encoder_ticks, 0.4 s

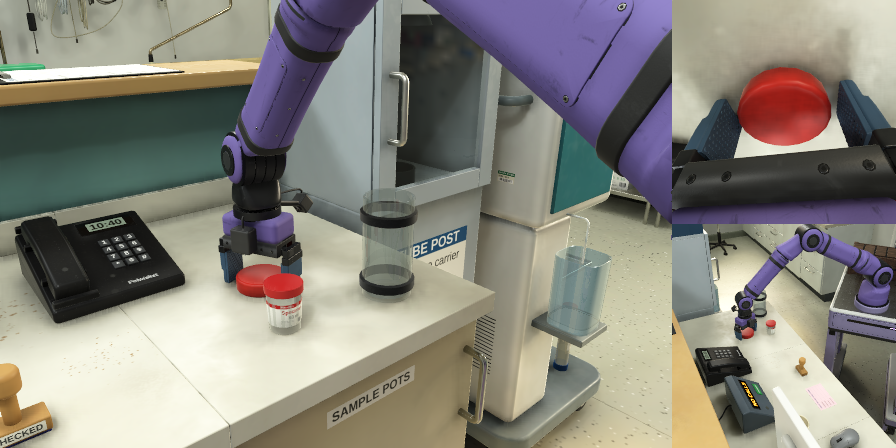R joints 55 56 2 80 -3 44 -120, 664 -652 915, -1 1 -100, -93 36 1, 94. Camera 476 94 1287, 9 -93 -35, -100 -10 -1
2669,2685,2073,2963,2016,2549,681,94

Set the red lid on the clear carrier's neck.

2669,2687,2073,2960,2016,2552,681,67
